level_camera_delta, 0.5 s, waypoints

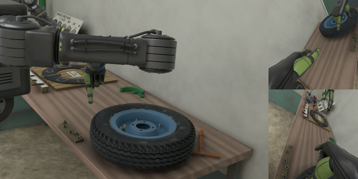R -132 442 1124, 0 100 0, -20 0 98, 72, tips 15 -13 123, 15 106 124, 6 43 75, -10 40 66, -21 39 60. L -324 355 1413, 0 100 -1, -100 0 8, 32, tips 68 -88 86, 32 -130 110, 5 -139 115, -21 -130 111, -46 -110 96. Base. Camera 607, 2 34 94, 100 -7 0

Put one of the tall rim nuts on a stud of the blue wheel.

R500500499500500500501t500500500i500500500m500500500r500500500l500500500 L500499499500500500501t500501500i500499499m500500501r500500500l500499499 B453454541
